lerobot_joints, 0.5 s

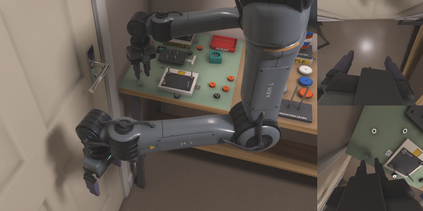R joints 13 -7 -25 71 13 -86 50, 468 -53 60, 0 0 -100, -60 -80 0, 27. L joints -10 -6 31 101 -27 -90 -4, 331 380 71, 0 0 -100, 0 -100 0, 94. Torso joints 786. Base. Camera -23 729 852, 33 -61 -72, -88 -47 0
{"right_j1.pos": 12.5, "right_j2.pos": -6.8, "right_j3.pos": -25.0, "right_j4.pos": 71.3, "right_j5.pos": 12.7, "right_j6.pos": -85.5, "right_j7.pos": 49.9, "right_grip.pos": 29, "left_j1.pos": -9.7, "left_j2.pos": -5.7, "left_j3.pos": 30.5, "left_j4.pos": 101.3, "left_j5.pos": -26.8, "left_j6.pos": -90.0, "left_j7.pos": -4.2, "left_grip.pos": 100, "t1.pos": 786.0, "forward.pos": 0.0, "left.pos": 0.0, "turn_left.pos": 0.0}

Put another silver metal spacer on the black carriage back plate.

{"right_j1.pos": 14.8, "right_j2.pos": -8.3, "right_j3.pos": -24.3, "right_j4.pos": 66.3, "right_j5.pos": 12.3, "right_j6.pos": -82.9, "right_j7.pos": 50.1, "right_grip.pos": 29, "left_j1.pos": -9.6, "left_j2.pos": -5.8, "left_j3.pos": 30.6, "left_j4.pos": 101.2, "left_j5.pos": -26.8, "left_j6.pos": -90.0, "left_j7.pos": -4.3, "left_grip.pos": 100, "t1.pos": 786.0, "forward.pos": 0.0, "left.pos": 0.0, "turn_left.pos": 0.0}
